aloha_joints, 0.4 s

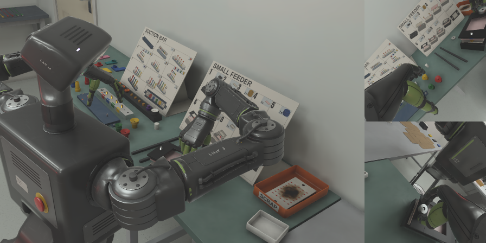R joints 98 21 -96 83 130 -106 -118, 397 -86 910, 0 1 -100, -100 -4 0, 33, tips 15 23 124, 24 71 125, 7 71 126, -10 40 66, -21 39 60. L joints 98 91 -80 126 94 -69 11, 380 329 966, 0 0 -100, -90 43 0, 96, tips 15 9 124, 21 -103 125, 4 -102 125, -12 -103 122, -28 -102 104. Torso joints 320. Base. Camera -315 -624 1563, 66 56 -50, 67 -74 5
[1.718, 1.591, -1.394, 2.203, 1.635, -1.201, 0.201, 1.00, 0.015, 0.009, 0.124, 0.021, -0.103, 0.125, 0.004, -0.102, 0.125, -0.012, -0.103, 0.122, -0.028, -0.102, 0.104, 1.705, 0.371, -1.681, 1.443, 2.272, -1.845, -2.053, 0.34, 0.015, 0.023, 0.124, 0.024, 0.071, 0.125, 0.007, 0.071, 0.126, -0.010, 0.040, 0.066, -0.021, 0.039, 0.060, 0.320, 0.000, 0.000, 0.000]

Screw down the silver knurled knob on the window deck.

[1.717, 1.591, -1.394, 2.202, 1.635, -1.200, 0.199, 1.00, 0.015, 0.009, 0.124, 0.021, -0.103, 0.125, 0.004, -0.102, 0.125, -0.012, -0.103, 0.122, -0.028, -0.103, 0.104, 1.702, 0.379, -1.679, 1.441, 2.279, -1.837, -2.032, 0.21, 0.015, 0.030, 0.124, 0.024, 0.063, 0.125, 0.007, 0.066, 0.125, -0.010, 0.040, 0.066, -0.021, 0.039, 0.060, 0.320, 0.000, 0.000, 0.000]
